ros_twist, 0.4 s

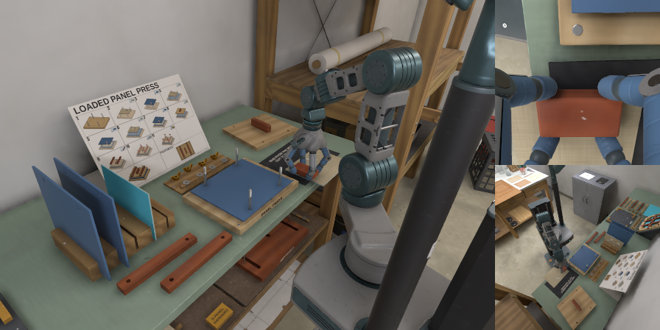R 434 -159 31, 0 0 -100, 84 -55 0, 62, tips 0 -40 156, 40 0 157, 0 40 157, -41 0 157. Base. Camera -191 619 666, 65 -54 -54, -63 -78 2

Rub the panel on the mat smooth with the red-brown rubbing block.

twist: {linear: {x: 0.106, y: -0.145, z: -0.002}, angular: {x: 0.00, y: 0.00, z: 0.00}}
gripper: {position: 0.047}
thumb: {thumb_x: 0.000, thumb_y: 0.000, thumb_z: 0.000}
index: {index_x: 0.000, index_y: 0.000, index_z: 0.000}
middle: {middle_x: 0.000, middle_y: 0.000, middle_z: 0.000}
ring: {ring_x: 0.000, ring_y: 0.000, ring_z: 0.000}
cmd_vel: {linear: {x: 0.000, y: 0.000}, angular: {z: 0.000}}
